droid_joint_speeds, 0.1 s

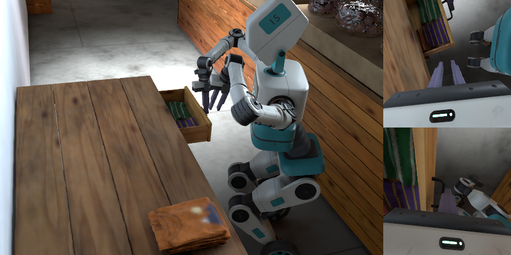R joints 107 58 -111 121 -75 75 -53, 356 -201 708, -11 17 -98, -93 -38 4, 0. L joints 128 48 -86 129 -62 83 5, 323 104 911, 22 -24 -95, -96 -20 -18, 25. Torso joints 141. Base. Camera 375 1807 1864, 2 -85 -53, -100 -6 6

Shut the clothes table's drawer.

[-0.10, -0.24, 0.10, -0.36, 0.01, -0.10, -0.08, 1.00, 0.00, 0.00, 0.00, 0.00, 0.00, 0.00, -0.01, 0.80, 0.000, 0.000, 0.000, 0.00]
